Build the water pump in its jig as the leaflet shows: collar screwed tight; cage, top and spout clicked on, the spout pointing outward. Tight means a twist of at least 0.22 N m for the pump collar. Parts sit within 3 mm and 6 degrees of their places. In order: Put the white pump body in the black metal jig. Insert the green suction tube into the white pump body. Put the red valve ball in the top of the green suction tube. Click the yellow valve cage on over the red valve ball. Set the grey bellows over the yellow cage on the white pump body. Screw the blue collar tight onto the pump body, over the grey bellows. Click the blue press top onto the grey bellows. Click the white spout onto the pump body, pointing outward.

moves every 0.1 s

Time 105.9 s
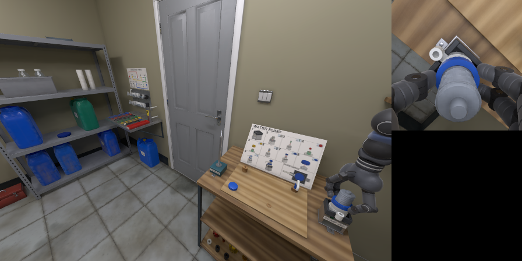C525 R651623338499600500508500600051t500462676i515535678m485536678e672519234

R498498501501545500500e501502499
R498498500500543500500e497488498
R498499500500541500500e490472501
R497498500501528500500e491474500
R498498500501513500500
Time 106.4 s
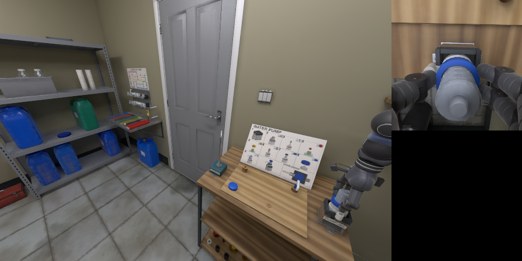C525 R651623338500600501566500575051t500462676i515535678m485536678e670511234

hold
hold
hold
R498498500500502500500t500508498i500494499m500494499
R498498500500504500500t500499500i500499500m500499500
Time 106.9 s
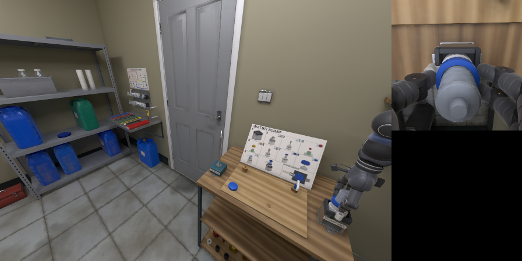C525 R651624338499600501568500574051t500462676i515536678m485536678e669511234

Rt500498500i500501500m500501500
Rt500498500i500503500m500503500
Rt500498500i500504500m500504500
R498498500500497500500t500498500
R498498500500484500500t500499500e498497501
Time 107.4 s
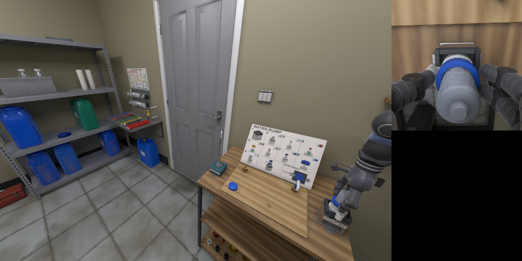C525 R651623339499600501566500575059t500458676i515540678m485540678e669511234

R499499500500469500500
R499499499500458500500m500501500e495491503
R499498499500452500500t500499500
R498497500500449500500
R498499500500449500500i500501500e493489506
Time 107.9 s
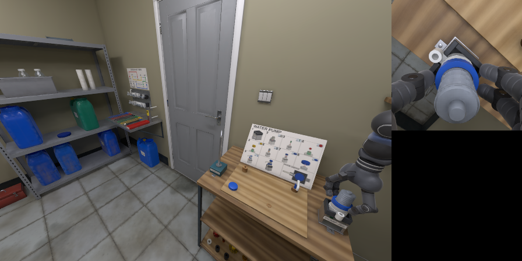C525 R651623338498600500492500600060t500458676i515540678m485541678e667506235

R499499500500448500500
R499498500500449499500e491486506
R499498500500449500500
R498498500500449500500e491487506
R499499500500449500500
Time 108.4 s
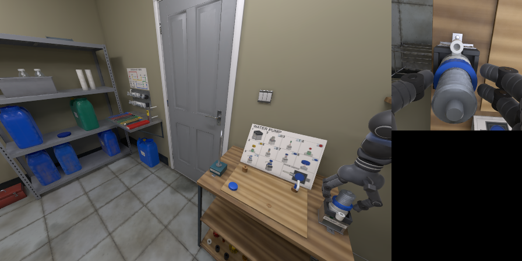C525 R651623338499600499415500553061t500457676i515541678m485541678e662498237

R499498500500449499500e490486506
R498498500500449500500
R498498499500450500500e490486505
R499499500501449500500t500501500
R498499500501448500500e488485506
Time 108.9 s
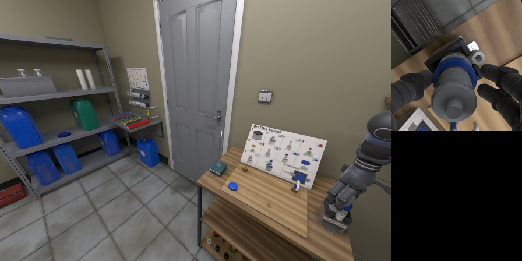C525 R651624338500600499407500464061t500457677i515541678m485541678e657490239

R498498500500448500500
R498498500500447500500
R499498500500446500500e487486506
R499499499500446500500
R498498499501447500500e485485507
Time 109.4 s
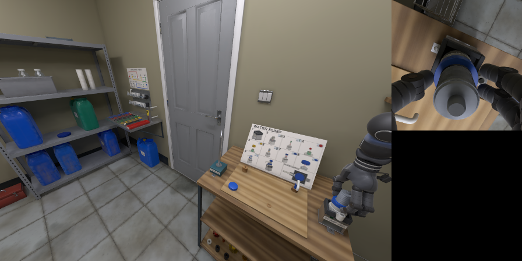C525 R651623338501600499478499402061t500458677i515541678m485541678e649481242

R498498499501448500500
R499498500501450500500e491492504
R499499500500450500500e498499502
R499499499500451500500e502503501
R499498500500452500500e503503499
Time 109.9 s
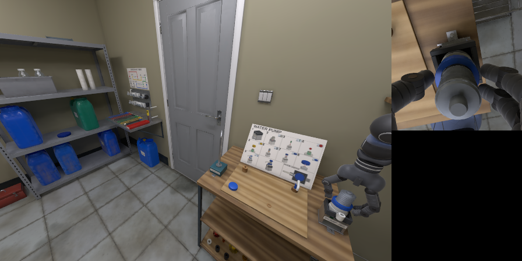C525 R651623338501600500563500423061t500458677i515541678m485541678e645476243

R499498500501452500500e503503499
R499498500501451500500e503503500
R498499500500453500500e511511497
R498499500500457499500e522523492
R499499499500470500500e522523492
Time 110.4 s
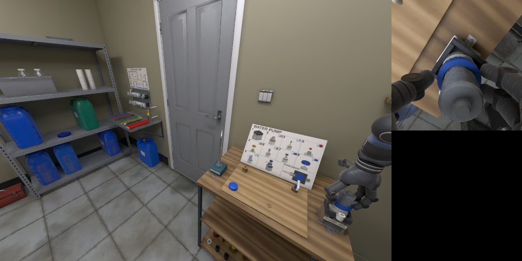C525 R651623338500600501600500494061t500458677i515541678m485541678e649480241

R500498499500487500500
R498498500500497500500
hold
Rt500501500i500499500m500499500
R500499500500499500500t500505500i500495500m500495500e503506501
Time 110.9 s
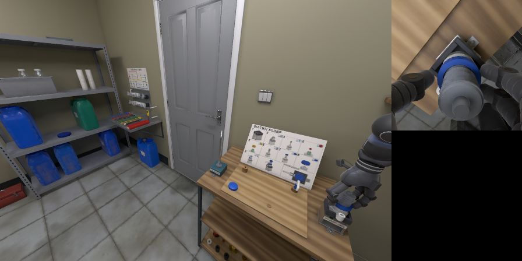C525 R651623338500600501600500500060t500458677i515540678m485540678e652482240

R500499500500497500500e506509500
R499499500t500505500i500495500m500495500e506509500
Rt500501500i500499500m500499500e504506501
Rt500507498i500495499m500496499
Rt500512497i500491498m500491498
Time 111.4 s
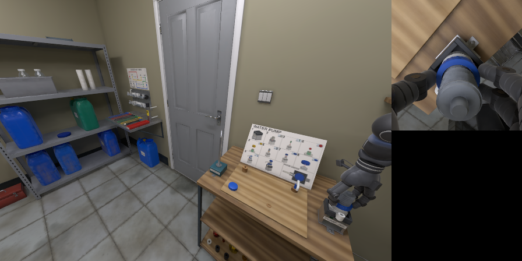C525 R651623338500600501600500503053t500462676i515538678m485537678e653484239

R498499500500509500500t500515496i500488497m500488497e512517497
R498498500500525500500e527537492
R499499500500539500500t500515497i500487498
R499499500500546500500
R498499500500550500500
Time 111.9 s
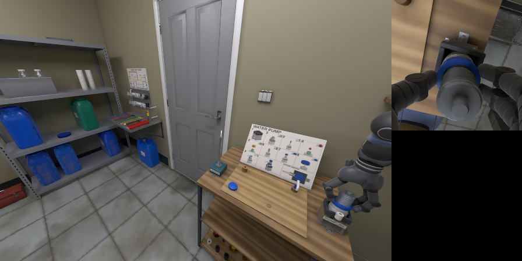C525 R651624338501600501585500448051t500463676i515537678m485536678e661495236

R497499500500551500500
R498499500500552500500
R499498500500551500500
R499499500499551500500e506515503
R498498500499551500500
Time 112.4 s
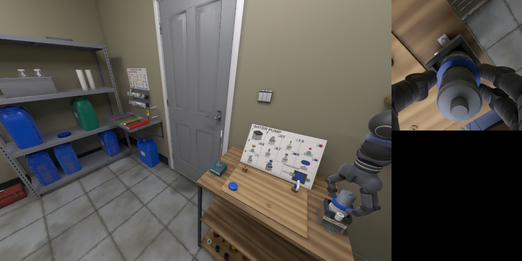C525 R651624338501600500508500400051t500463676i515537678m485536678e665503235

R498498500500552500500
R498499500500551500500e506515501
R499500499500551500500
R498500500499548500500e499501504
R498500500500543500500e497496504
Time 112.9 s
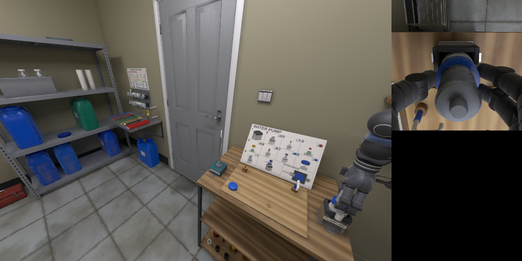C525 R651624339501600499427500431051t500463677i515537678m485536678e667508236

R497500500500541500500
R498501499500540500500e502507501
R499501499500541501500e498498503
R498500500500541501500
R497500500500530500500e501504502
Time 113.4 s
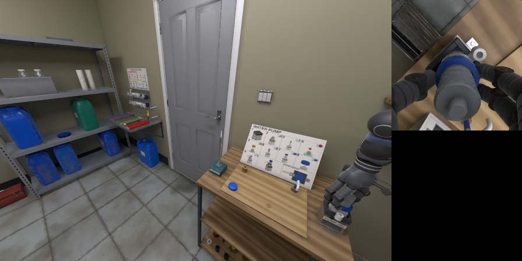C525 R652624339500600499400500497050t500462677i515535678m485534677e667507236

R497501500500514500500
Rt500516496i500490497m500493499
R497500499500502501500
hold
hold
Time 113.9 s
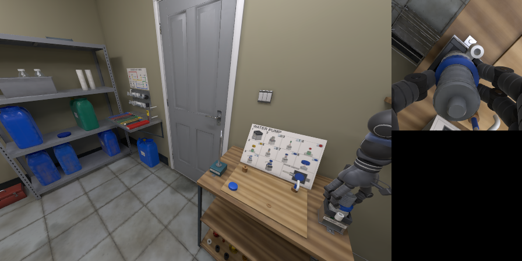C525 R652624339500600499400500503050t500462677i515535678m485534677e667507236

R497500499500507500500
R497500499500516500500
R497501500500523501500e502506501
R497501500500525501500e498498503
R497500500500519500500e496493503
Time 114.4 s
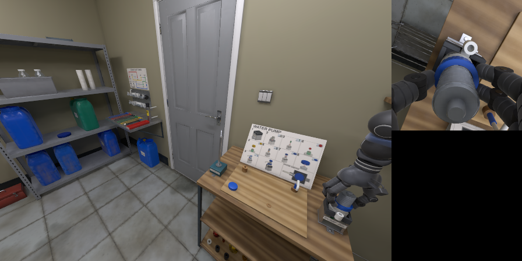C525 R652624338500600499405500532051t500461677i515534677m485534677e667507236

R497500500500510500500i500492499
R497500500
hold
Rt500516496m500494499
Rt500508498i500496499m500497499
R496499499t500499500i500500499m500501500
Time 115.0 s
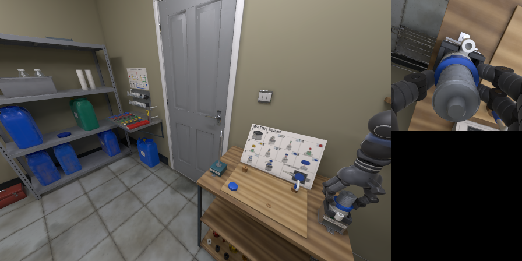C525 R652624339500600499407500537051t500461677i515535678m485533677e666506236

Rt500499500i500502500m500502500
Rt500498500i500503500m500503500
Rt500497500i500504500m500505500
Rt500495500i500506500m500508500
R499493500t500495500i500506501m500507501
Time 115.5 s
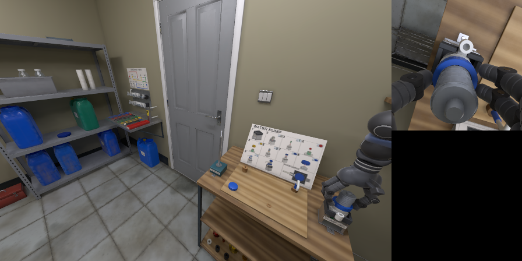C525 R651624338499600499407500537061t500456677i515540677m485538677e667506236

R499483500t500498500m500505501
R499470500t500501500
R499459500e492480496
R497452501t500501500m500501500e490476494
R493447502502498500500e487470491
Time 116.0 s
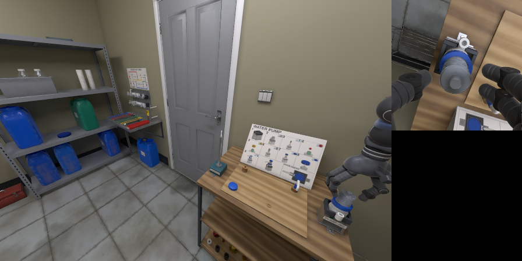C525 R651609338499600499407500537066t500454677i515543678m485543678e664497233

R481457506509496499500e494477480
R465472512518494498500e507494467
R454489515525492498500e519513459
R449498518531490497500e525526457
R447503519531489496500e522529467
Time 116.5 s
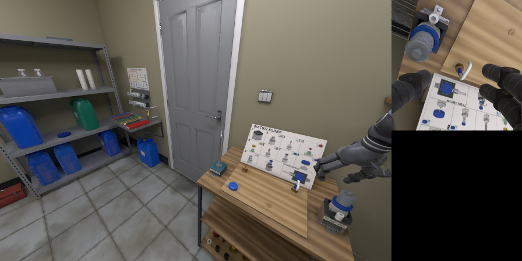C525 R637596345501596527404494527067t500454677i515543678m485543678e667495217

R445505519527489495500e516526484
R445507520518489495500e506516508
R447509521509489494500e496505529
R447511523503488493500e489499542
R448513522501488493500e484498547
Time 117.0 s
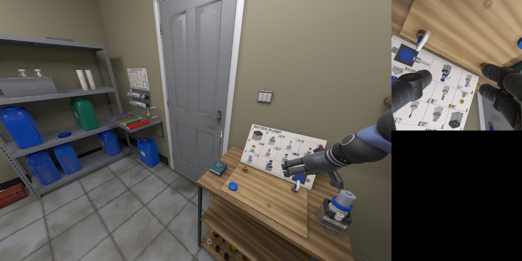C525 R607600358502583556400500503067t500454677i515543678m485543678e667498226

R450515520500488493500e482499548
R451518519500488492500e480500549
R452520519500489492500e479503550
R453523519500489493500e477506550
R454526519500489493500e477508548
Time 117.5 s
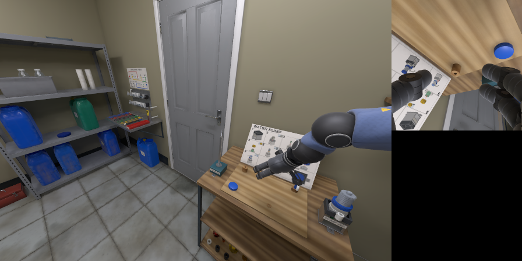C525 R583610368502583556402514483067t500454677i515543678m485543678e654497253

R455529518500490493500e475511549
R458531517501491494500e476515546
R460533516501491494500e476518544
R463535515500492495500e477522542
R466536514500493495500e478524539
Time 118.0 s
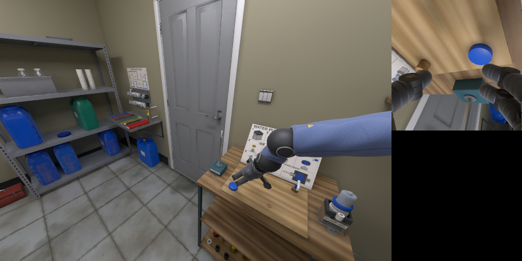C525 R562628377502583556409525467067t500454677i515543678m485543678e640504278

R472532511500495496500e482523532
R480525507500496498500e487519522
R488514504
R494505501501499500500
hold
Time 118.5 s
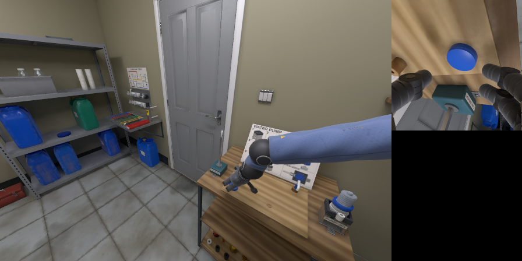C525 R553639381502582557412528462067t500454677i515543678m485543678e633511288

hold
hold
hold
R500500500
R500501500
hold
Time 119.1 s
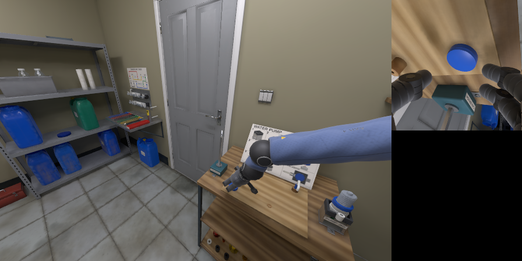C525 R553640381501582557412528462067t500454677i515543678m485543678e634511288

hold
R499499500498500499500t500501500i500499500m500499500
R500500503489500500500t500502500i500498500m500498500
R500501507478500501500t500507499i500494499m500494499
R501503511470500501500t500503500i500497500m500497500e483517522
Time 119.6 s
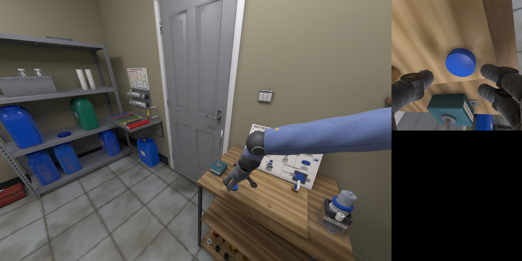C525 R554641382501592539412519456059t500459676i515540678m485540678e630510291

R500506512466499501500t500499500i500501500m500501500e477531532
R501514510469500501500e469530535
R499520509476500501500t500498500
R498521505486500500500
R498516502
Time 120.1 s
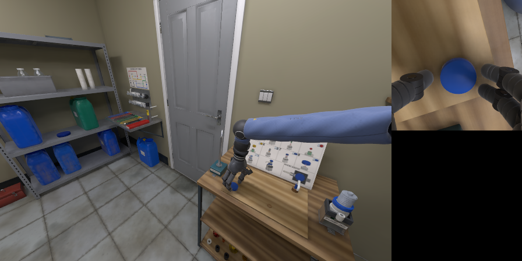C525 R554649385498600498412498452063t500457676i515542678m485542678e617523304

R500508499
hold
hold
hold
Rt500505500i500495500m500495500
hold
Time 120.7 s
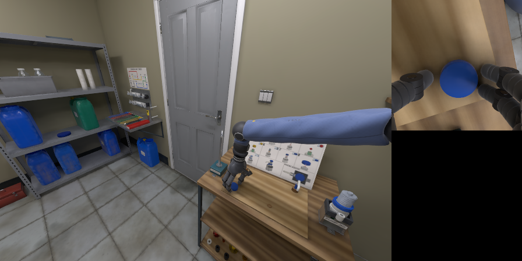C525 R555651385499600499412499452063t500457676i515542678m485542678e617524306

Ri500495500m500495500
R498500500t500505500i500495500m500495500
Ri500495500m500495500
Rt500505500i500495500m500495500
Rt500505500i500495500m500495500
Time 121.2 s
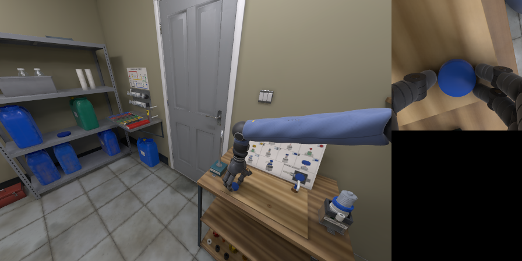C525 R555651385499600499412499452050t500461677i515533678m485533678e616524306

Rt500505500i500495500m500495500
R498500500t500501500i500499500m500499500
Rt500508498i500494498m500494498
Rt500518495i500488496m500488496
Rt500526492i500482494m500482494
R498495500
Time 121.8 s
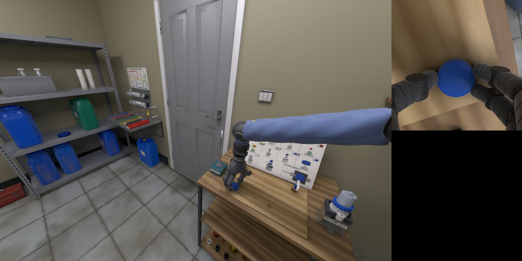C525 R555651385499600499412499452043t500464676i515530677m485530677e616524306

R499485499i500482495m500482495
R502473498500501500500
R508461496
R516454493500502500500e510472483
R525453489e516470477
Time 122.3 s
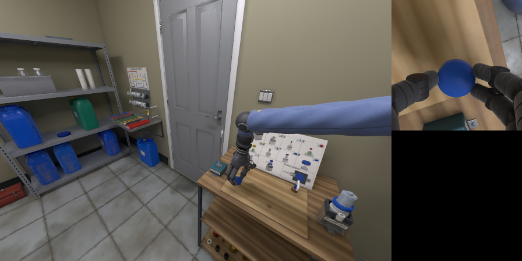C525 R558636384499600499411499454043t500465676i515530677m485530677e619515300

R532458486499502500500e521475474
R539463484499503500500e525481472
R542469482499503500500e522475469
R544472481500503500500e517468467
R545475480500503500500e518473467
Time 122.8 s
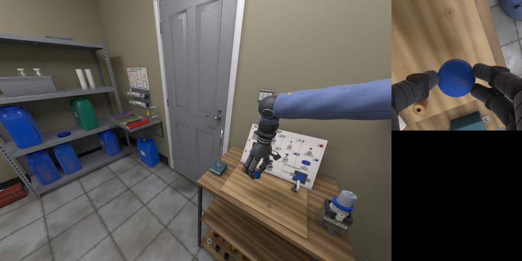C525 R578618375498600499409498458043t500465676i515530677m485530677e630500284

R546478479499503500500e522484468
R548482479499503500500e523491469
R549483480499503499500e522493469
R548485480500504499500e521494470
R548485479500504499500e521494469
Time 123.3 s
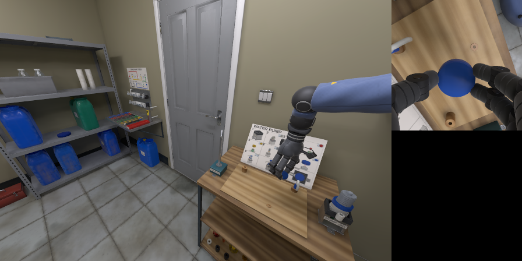C525 R604608365498600499407498464043t500465676i515530677m485530677e643493266

R549487478499503500500e520496469
R550488478499503500500e518498471
R550488479e516498471
R549487479500502499500e515497472
R547488479500503499500e513498474
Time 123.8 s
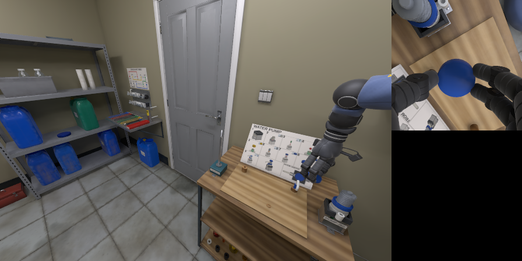C525 R630602353498600499405497468043t500465676i515530677m485530677e652490249

R546488480e511498476
R541490482499502499500
R531492486
R520494491
hold
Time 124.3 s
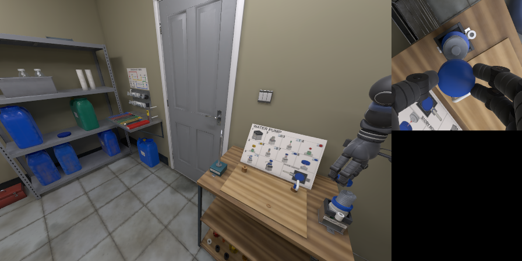C525 R650598345498600499404497471043t500465676i515530677m485530677e657489239

hold
hold
R499498500
R500499496
R501502490
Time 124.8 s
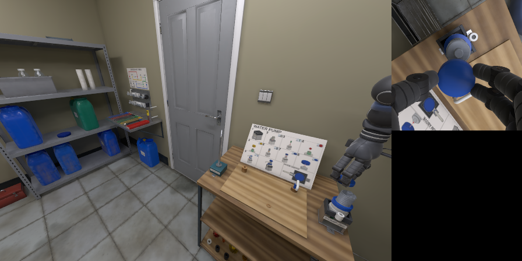C525 R650598345498600499404498471043t500465676i515530677m485530677e657489238

R502506484500500499500
R502510482
R501511485
R500511493
R499509498
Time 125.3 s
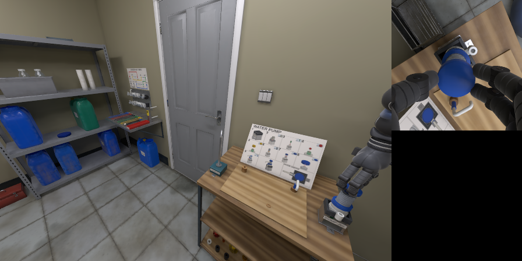C525 R652603338499600499404499471043t500465676i515530677m485530677e661492233

R498507500
R498504500e501503503
R499501500e500500502
hold
hold
